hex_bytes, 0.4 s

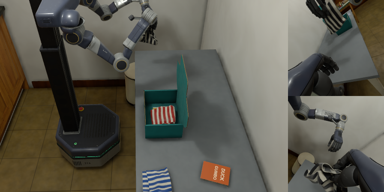R 19 950 1584, 1 98 21, 6 -21 98, 0, tips 15 37 126, 23 52 126, 4 53 127, -12 47 122, -27 49 109. L 16 1072 1846, 6 98 -17, -36 18 92, 41, tips 14 -18 124, 21 -75 125, 4 -75 125, -13 -76 122, -28 -78 109. Base. Camera 2044, 0 69 72, 100 0 0

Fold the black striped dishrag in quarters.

7B97F58438217E3892FFF800800800800800800800800800800800800800800800800800800800800800919800800800800800800800800800800800800800800800800800800
